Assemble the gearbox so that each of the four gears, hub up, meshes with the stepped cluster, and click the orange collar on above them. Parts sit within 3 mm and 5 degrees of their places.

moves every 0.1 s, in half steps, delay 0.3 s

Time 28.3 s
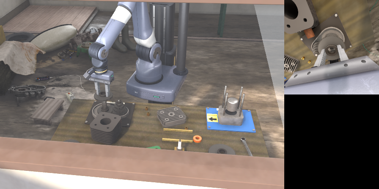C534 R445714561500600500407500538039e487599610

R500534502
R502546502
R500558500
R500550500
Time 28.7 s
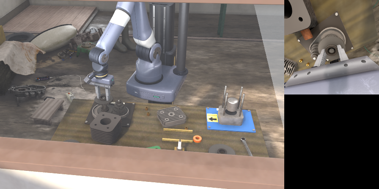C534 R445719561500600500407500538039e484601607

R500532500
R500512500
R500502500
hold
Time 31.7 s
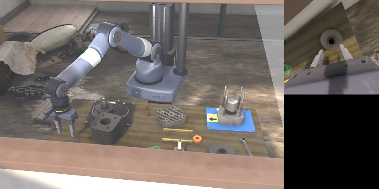C534 R411723501501600501407500537054e458639565

R500502502
hold
hold
hold
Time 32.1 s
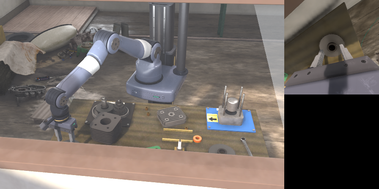C534 R410732498500600500407500537054e457644563

hold
hold
R502498502
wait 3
R503512507
R504526511
R503532509
R501530504
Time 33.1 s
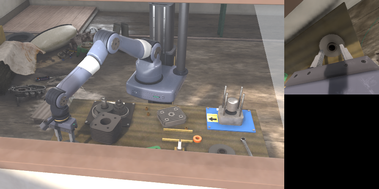C534 R410733498500600500407500537054e457644563

R501522504
R501512504
R502504502
hold
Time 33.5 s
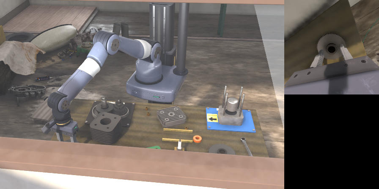C534 R410739499500600500407500537054e456645562

hold
R500502502500500500460
R500502502500500500460
R500500502500500500460
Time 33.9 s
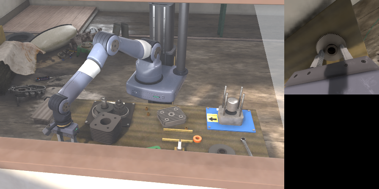C534 R411741500500600500407500538054e456645562

R500496502500500500460
R500476502
R502446502
R504412503
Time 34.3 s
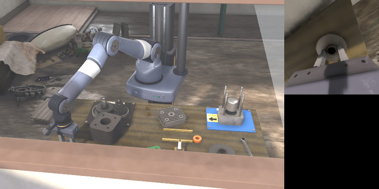C534 R411741500500600500407500538039e456646562

R507394509
R514396528
R525410548
R538434571
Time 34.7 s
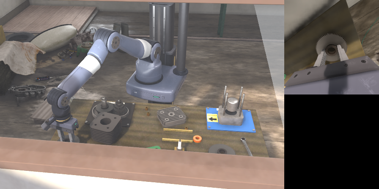C534 R411734500500600500407500537039e457641564

R547460586
R552482595500500500500
R552494595
R554498597
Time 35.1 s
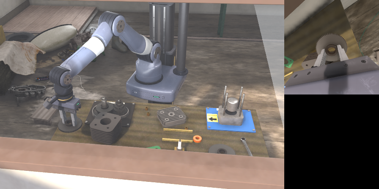C534 R415714507500600500407500537039e464625574

R554498595
R554498597
R552500597
R550500595
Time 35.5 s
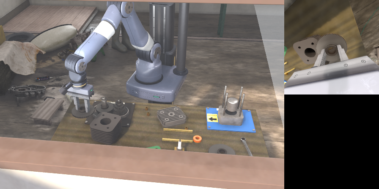C534 R427711530500600500407500537039e473611589

R549502588
R536506566
R525508546
R513506522
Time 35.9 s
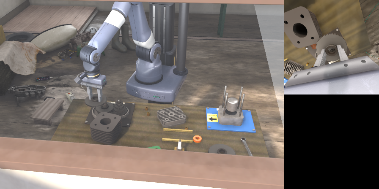C534 R439712550500600500407500538039e483602603

R503500507
hold
hold
hold
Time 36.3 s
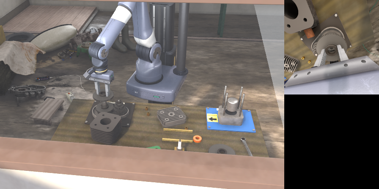C534 R445714561500600500407500538039e487599610

hold
R500498500
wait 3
R500512500
R500528500
R500530502
